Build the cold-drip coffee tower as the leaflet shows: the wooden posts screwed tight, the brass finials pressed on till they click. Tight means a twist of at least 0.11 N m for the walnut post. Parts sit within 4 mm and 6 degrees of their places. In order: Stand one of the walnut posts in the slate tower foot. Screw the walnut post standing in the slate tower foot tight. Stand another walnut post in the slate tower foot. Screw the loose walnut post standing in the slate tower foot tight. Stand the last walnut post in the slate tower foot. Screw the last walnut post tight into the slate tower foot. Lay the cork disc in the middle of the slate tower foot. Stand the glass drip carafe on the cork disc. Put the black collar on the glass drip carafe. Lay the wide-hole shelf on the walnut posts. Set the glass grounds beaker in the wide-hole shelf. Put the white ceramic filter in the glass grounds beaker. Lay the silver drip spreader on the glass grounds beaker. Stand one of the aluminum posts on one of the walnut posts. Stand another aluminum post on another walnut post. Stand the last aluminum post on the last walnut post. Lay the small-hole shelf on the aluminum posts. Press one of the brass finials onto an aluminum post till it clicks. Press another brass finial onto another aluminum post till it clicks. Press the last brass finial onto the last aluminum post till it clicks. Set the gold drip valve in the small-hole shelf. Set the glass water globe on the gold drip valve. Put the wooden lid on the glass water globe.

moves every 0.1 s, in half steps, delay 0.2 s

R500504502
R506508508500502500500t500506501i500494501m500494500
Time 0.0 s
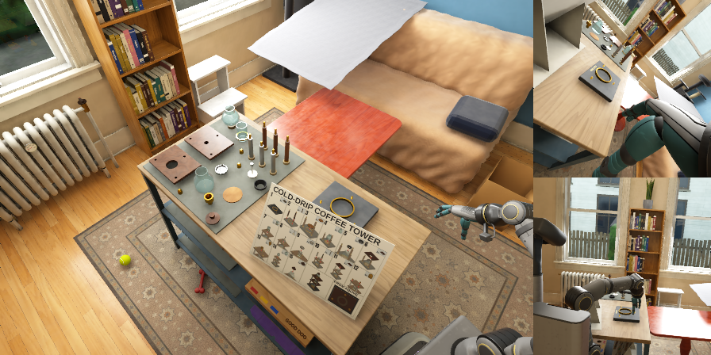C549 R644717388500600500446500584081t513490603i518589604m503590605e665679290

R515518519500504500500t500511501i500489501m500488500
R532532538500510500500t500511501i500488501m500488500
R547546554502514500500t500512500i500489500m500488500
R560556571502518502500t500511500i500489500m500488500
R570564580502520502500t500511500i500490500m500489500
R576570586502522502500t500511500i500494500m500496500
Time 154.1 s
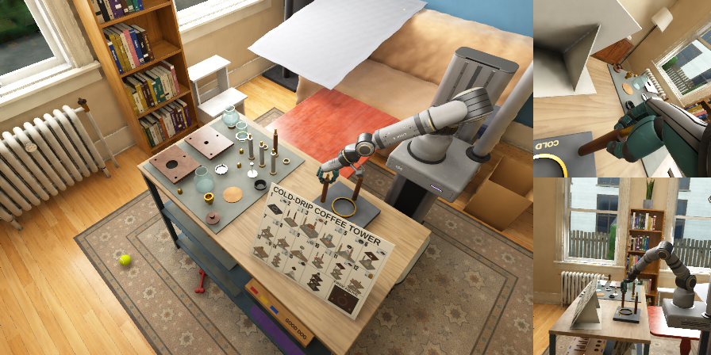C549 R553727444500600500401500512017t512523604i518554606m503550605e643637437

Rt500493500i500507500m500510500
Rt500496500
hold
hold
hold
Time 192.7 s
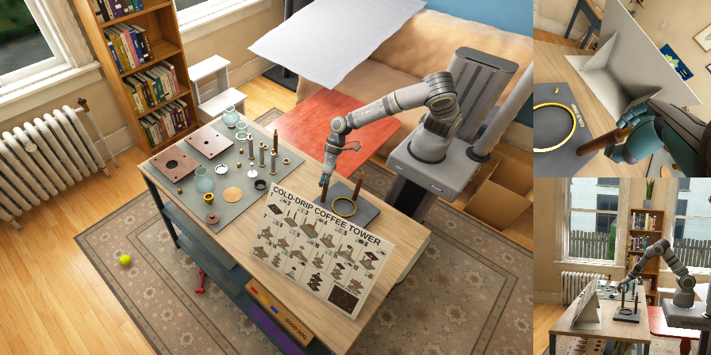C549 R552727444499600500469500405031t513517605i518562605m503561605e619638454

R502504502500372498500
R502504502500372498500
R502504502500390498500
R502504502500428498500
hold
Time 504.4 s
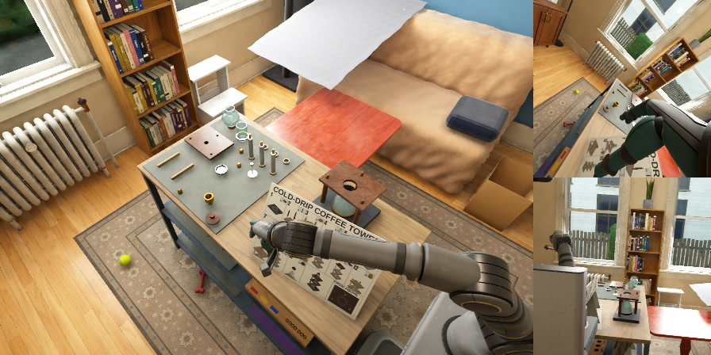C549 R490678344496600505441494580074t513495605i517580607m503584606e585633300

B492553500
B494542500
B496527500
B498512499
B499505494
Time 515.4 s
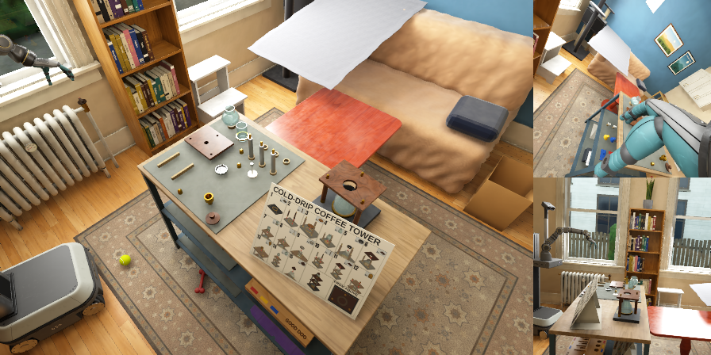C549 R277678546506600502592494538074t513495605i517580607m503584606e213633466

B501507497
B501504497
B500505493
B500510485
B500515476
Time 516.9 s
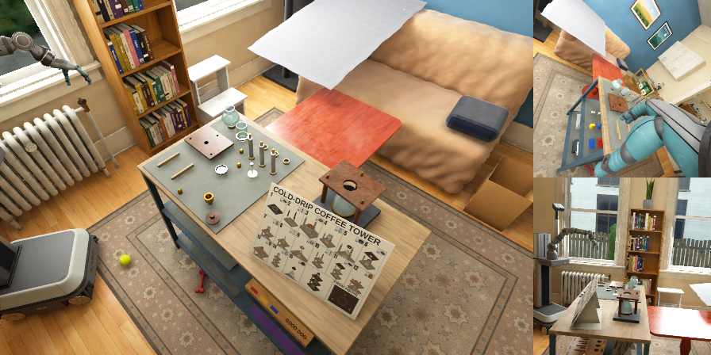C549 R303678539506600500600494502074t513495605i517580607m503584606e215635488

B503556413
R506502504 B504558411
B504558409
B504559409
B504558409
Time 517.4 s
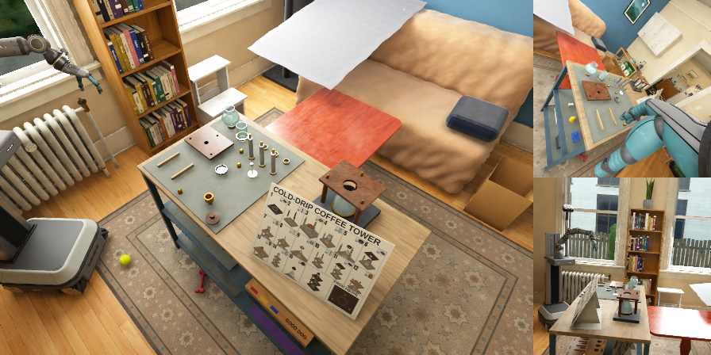C549 R320678524506600498596494472074t513495605i517580607m503584606e221635502

B504558411
B504556412
B503555415
B503553418
B503550423
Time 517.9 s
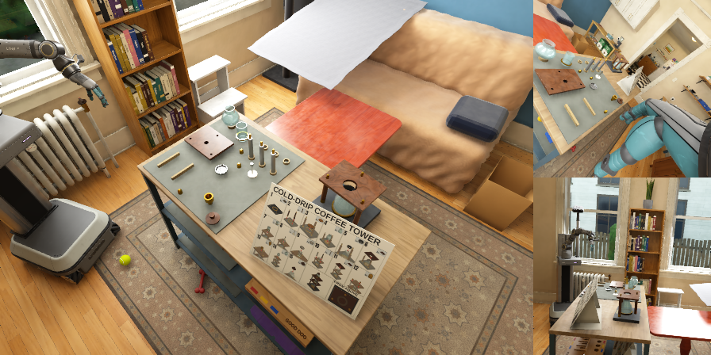C549 R333678503505600497583494444074t513495605i517580607m503584606e232635513

B503547427
B502544433
B502540439
B501535445
B501531452
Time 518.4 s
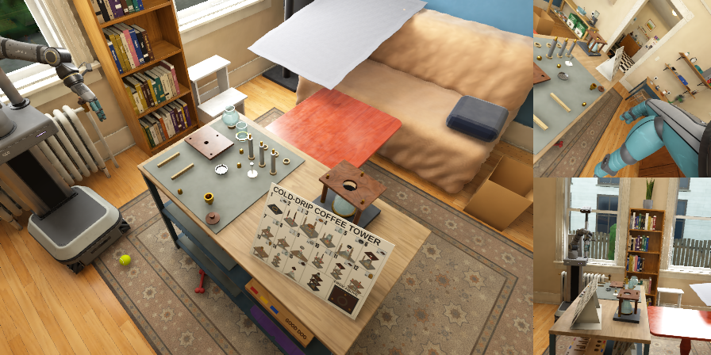C549 R339678485504600495567494426074t513495605i517580607m503584606e243635519

B501526459
B501521467
B500516475
B500511483
B500506491
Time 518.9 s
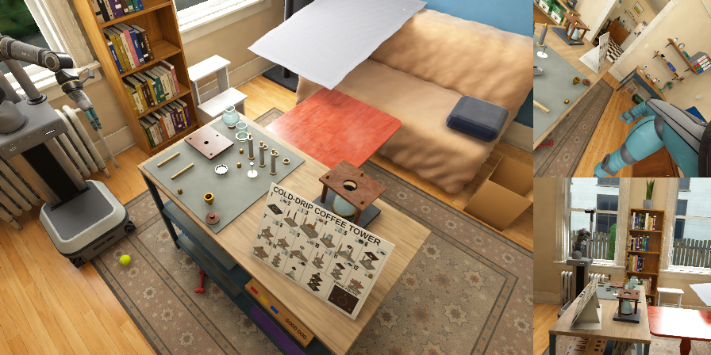C549 R340678474503600495556494417074t513495605i517580607m503584606e250635521

B500505497
B500512500
B501523500
B502535500
B502546500
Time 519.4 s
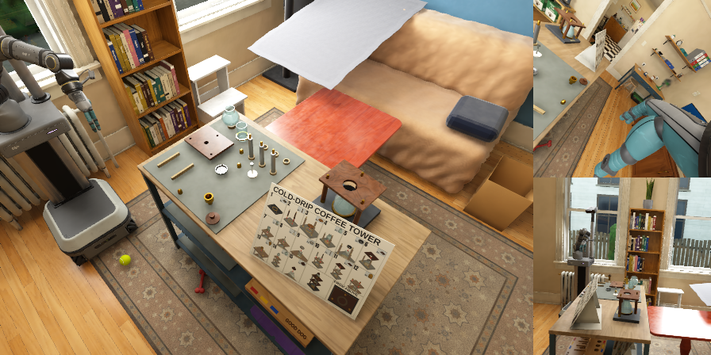C549 R342678476504600495554494416074t513495605i517580607m503584606e254635524

B502555500
R507508480502500502500 B503561499
R506502492 B503566498
B503570498
R508500498 B503572498
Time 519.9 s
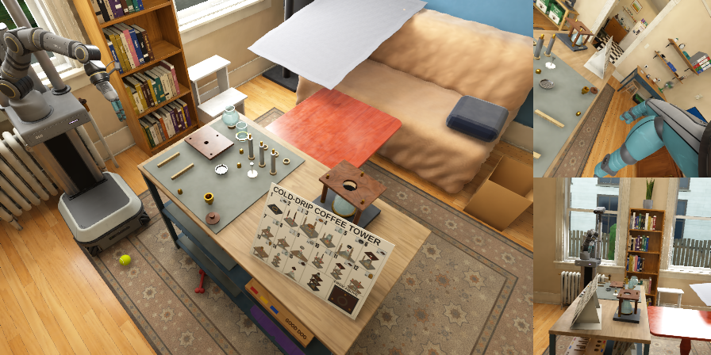C549 R364679493503600495554494416074t513495605i517580607m503584606e275636540

B504573498
B504571498
B503567498
B502560499
B502553499
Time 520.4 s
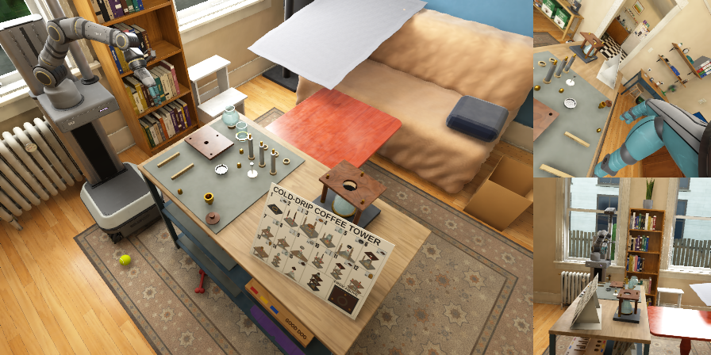C549 R391679516503600495554494416074t513495605i517580607m503584606e303636563

B502544499
B502534499
B501523500
B501511500
hold
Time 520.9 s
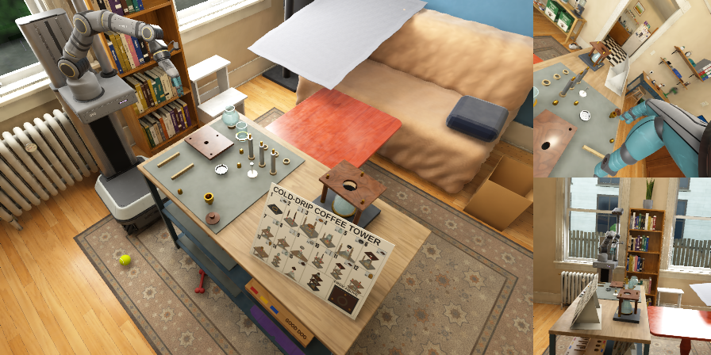C549 R407679529503600495554494416074t513495605i517580607m503584606e318636576

hold
hold
hold
hold
hold
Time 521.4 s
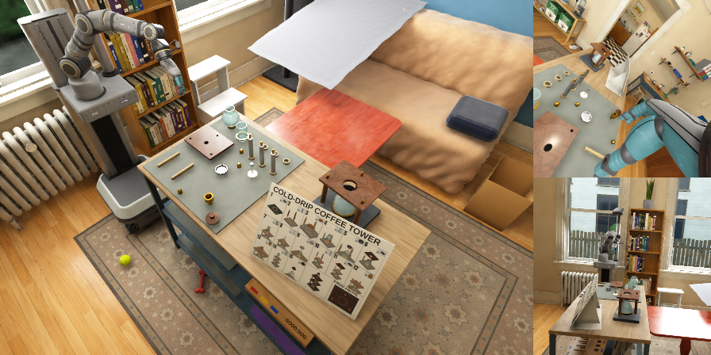C549 R407678529503600495554494416074t513495605i517580607m503584606e319636576

hold
B506502501
B518505502
B533510504
B546513506
B555516507
B560517507
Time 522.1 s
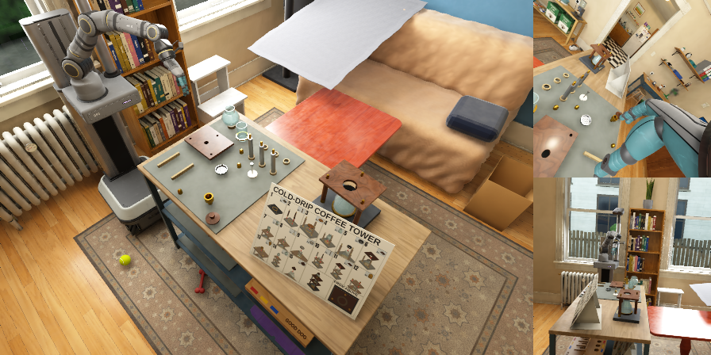C549 R415678525503600495554494416074t513495605i517580607m503584606e330636571

B562517505
B558516507
R481490513 B546514507
B530509505
B514505502
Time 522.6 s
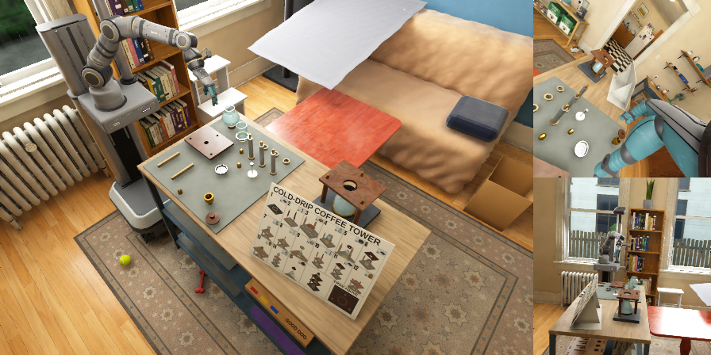C549 R444679513502600495556495417074t513495605i517580607m503584606e351633559

hold
hold
hold
hold
R500504498
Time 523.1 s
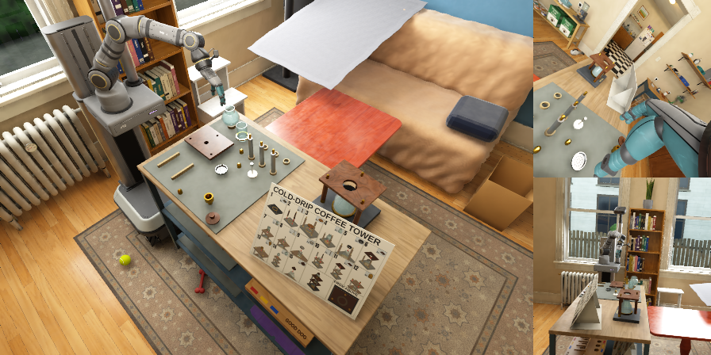C549 R448678511503600495557494418074t513495605i517580607m503584606e355633558

hold
hold
R506516506500496500500t500503500m500497500
R515534515500492500500i500503499
R529560527500486500500
R540580538500480498500
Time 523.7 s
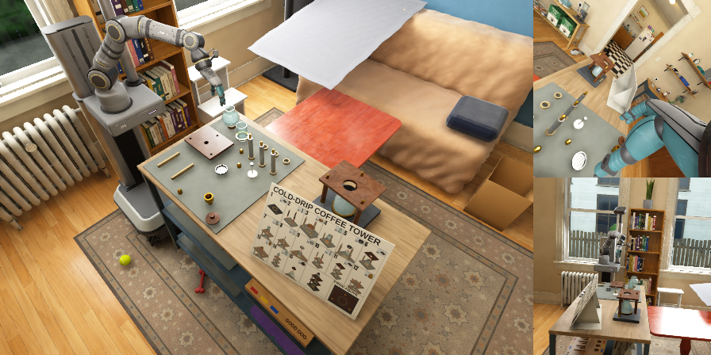C549 R449679512503600495557494418072t513497605i517580607m503583606e355633558

R550596547500476498500
R553606553500474498500
R557610557500472498500t500503501i500505499m500499500
R557612559500472498500t500514501i500498501m500496500
R557612559500472498500t500499499i500503498m500500499
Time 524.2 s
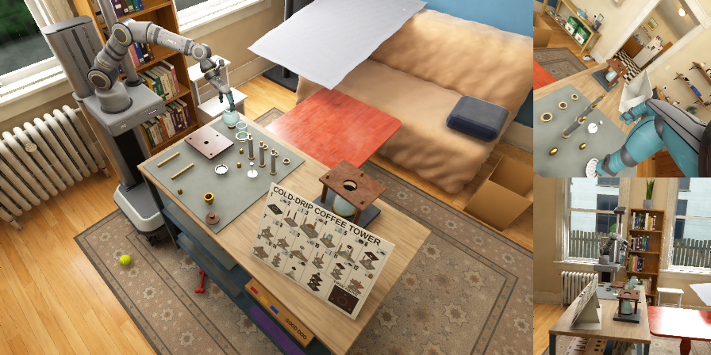C549 R457696520504600495568494427069t513498605i517579607m503581606e362639559

R557612557500472498500t500496499
R557614557500472498500i500501499m500502500
R557610555500472496500
R551602551500474496500
R546590542500476496500
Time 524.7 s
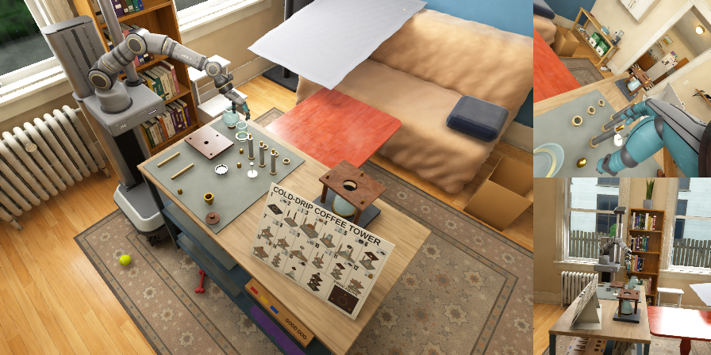C549 R469718532505600496581493442070t513499605i517581606m503581605e371651560

R534568532500482498500
R523548521500488498500
R511526511
R504514504
R500506500500498500500
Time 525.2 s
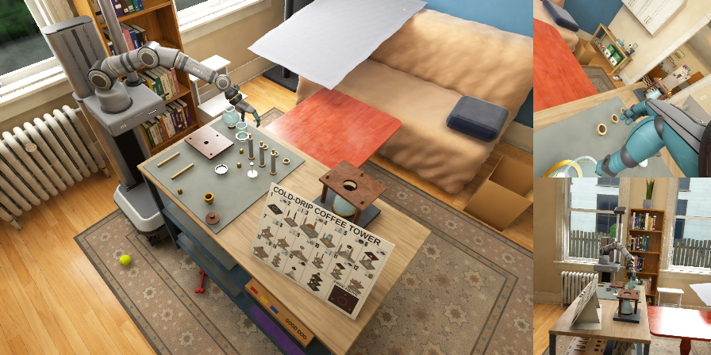C549 R477732539507600497588492453070t513498605i517580606m503581605e376662560

hold
hold
hold
B497497501
B489489505
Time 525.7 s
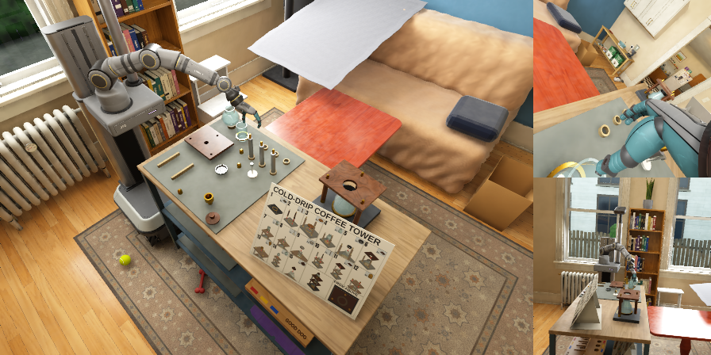C549 R478733540507600497588492454070t513498605i517580606m503581605e377662560

B479479509
B475475511
B479479509
hold
hold
